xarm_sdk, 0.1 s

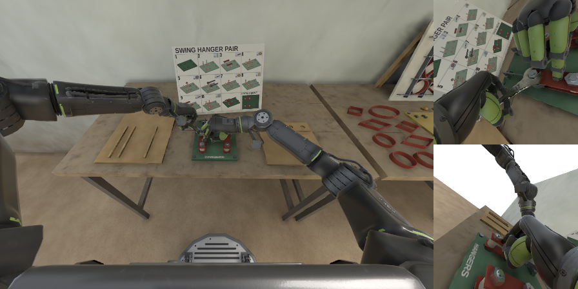R 474 46 43, 3 62 -79, 1 79 62, 0, tips 21 44 80, 17 51 125, 6 44 75, -10 40 66, -22 38 60. L 570 122 29, 13 4 -99, -75 65 -8, 4, tips 18 -32 107, 18 -58 108, 7 -45 62, -10 -43 56, -22 -42 50. Base. Head 0 50. Camera 97 1 463, 64 0 -76, 0 -100 0
right.set_servo_cartesian([474.3, 46.2, 43.2, 142.0, 0.9, 178.4])
right.set_gripper_position(0)
right.move_thumb(20.8, 43.9, 80.3)
right.move_index(16.6, 51.1, 125.4)
right.move_middle(6.3, 43.5, 74.7)
right.move_ring(-9.9, 40.2, 66.0)
right.move_little(-22.3, 38.3, 60.0)
left.set_servo_cartesian([570.2, 121.8, 28.9, -175.7, 6.6, -130.5])
left.set_gripper_position(40)
left.move_thumb(17.6, -31.9, 107.1)
left.move_index(18.4, -57.6, 107.7)
left.move_middle(6.7, -45.2, 62.4)
left.move_ring(-9.8, -42.9, 55.7)
left.move_little(-22.3, -41.7, 50.5)
base.move(0.0, 0.0, 0.0)
head.move(0.0, 49.9)

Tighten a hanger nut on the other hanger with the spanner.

right.set_servo_cartesian([474.2, 46.8, 33.2, 142.6, 0.6, 178.6])
right.move_thumb(20.8, 43.9, 80.2)
right.move_index(14.8, 52.6, 125.1)
right.move_middle(6.2, 43.0, 75.1)
right.move_ring(-10.0, 40.2, 65.8)
right.move_little(-22.3, 38.3, 59.9)
left.set_servo_cartesian([567.3, 122.3, 29.8, -175.7, 6.5, -126.2])
left.set_gripper_position(0)
left.move_thumb(20.1, -55.0, 91.8)
left.move_index(23.3, -37.7, 93.0)
left.move_middle(6.7, -45.2, 62.3)
left.move_ring(-9.9, -43.1, 55.6)
left.move_little(-22.1, -41.7, 50.4)
base.move(-0.1, 0.1, 0.0)
